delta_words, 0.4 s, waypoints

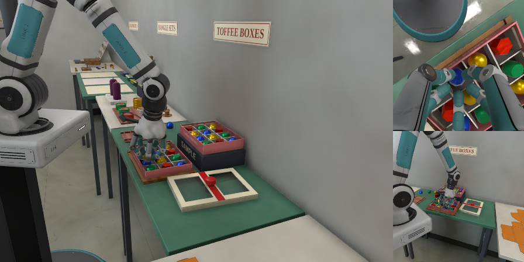R -156 419 893, -17 97 17, 89 7 46, 27, tips 0 -22 147, 21 -7 146, 12 17 146, -12 17 146, -20 -7 146. Base. Camera 473, 1 34 94, 100 -3 0

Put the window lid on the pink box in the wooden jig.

R right 1 up 6 near 1 ccw 1 open 6t500497500i503500500m502504500r498504500l496498500 B501501500
